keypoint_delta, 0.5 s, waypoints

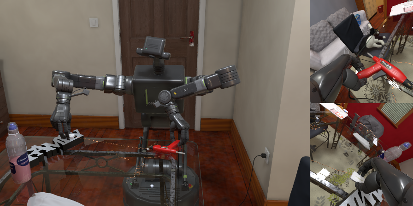R -398 588 1195, 4 100 -1, -3 -1 -100, 22, tips 15 24 125, 24 61 126, 6 61 126, -11 43 56, -22 42 51. L 97 663 1254, -15 97 -19, -78 0 63, 22, tips 15 -28 124, 24 -64 125, 5 -65 125, -11 -43 56, -22 -42 51. Camera 685, 0 35 94, 100 1 0

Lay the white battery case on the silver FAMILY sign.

R424510519492500488492500516t500515497i499493498m500493497r500500500l501499501 L500500500511500491487500510t503466486i498516495m500517493r500500500l501500500
